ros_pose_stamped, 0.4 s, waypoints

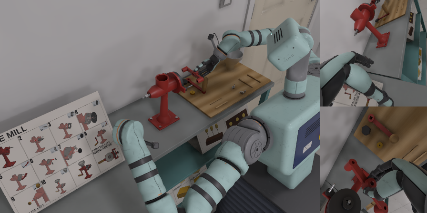R 507 0 1008, 19 96 -22, 5 -23 -97, 16, tips 13 24 104, 20 52 105, 5 52 105. L 336 446 983, 0 0 -100, -77 64 0, 81, tips 13 10 103, 18 -89 104, 3 -89 105. Base. Camera -236 818 1779, 58 -47 -67, -63 -77 0
right_pose: {position: {x: 0.5075, y: 0.0005, z: 1.0084}, orientation: {x: -0.779, y: 0.039, z: -0.093, w: 0.619}}
right_gripper: {position: 0.0160}
right_thumb: {thumb_x: 0.0129, thumb_y: 0.0238, thumb_z: 0.1042}
right_index: {index_x: 0.0195, index_y: 0.0525, index_z: 0.1053}
right_middle: {middle_x: 0.0053, middle_y: 0.0524, middle_z: 0.1051}
left_pose: {position: {x: 0.3360, y: 0.4457, z: 0.9835}, orientation: {x: 0.423, y: -0.906, z: 0.002, w: 0.001}}
left_gripper: {position: 0.0806}
left_thumb: {thumb_x: 0.0127, thumb_y: 0.0103, thumb_z: 0.1033}
left_index: {index_x: 0.0178, index_y: -0.0890, index_z: 0.1043}
left_middle: {middle_x: 0.0035, middle_y: -0.0895, middle_z: 0.1053}
base: {forward: 0.0000, left: 0.0000, turn_left: 0.000}

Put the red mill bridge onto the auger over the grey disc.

right_pose: {position: {x: 0.5126, y: 0.0343, z: 1.0091}, orientation: {x: -0.703, y: -0.097, z: -0.106, w: 0.697}}
right_gripper: {position: 0.0014}
right_thumb: {thumb_x: 0.0148, thumb_y: 0.0421, thumb_z: 0.0981}
right_index: {index_x: 0.0181, index_y: 0.0421, index_z: 0.1016}
right_middle: {middle_x: 0.0050, middle_y: 0.0436, middle_z: 0.1013}
left_pose: {position: {x: 0.3358, y: 0.4455, z: 0.9836}, orientation: {x: 0.423, y: -0.906, z: 0.002, w: 0.001}}
base: {forward: -0.0001, left: 0.0002, turn_left: 0.000}
